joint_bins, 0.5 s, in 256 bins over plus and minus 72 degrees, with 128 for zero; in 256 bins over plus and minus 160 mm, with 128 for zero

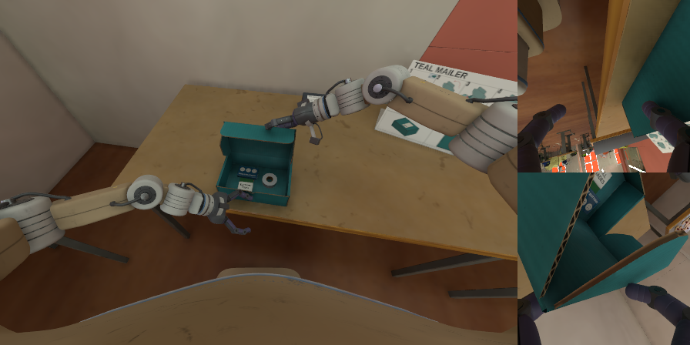R joints 77 25 -79 68 -45 17 11, 538 -40 230, 20 78 -59, -60 58 55, 42, tips 0 -29 130, 0 30 130. L joints 43 35 -78 100 -34 -12 -64, 331 36 47, 12 -71 -69, 97 -6 23, 89, tips 0 53 146, 0 -52 147. Torso joints 554. Base. Head 0 55. Camera 91 0 632, 57 0 -82, 0 -100 0

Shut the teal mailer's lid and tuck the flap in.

133 129 115 152 127 104 115 80 128 128 128 128 127 129 128 128 128 128 128 128 128 179 128 128 128 128 128 128 128 128 128 128 128 128
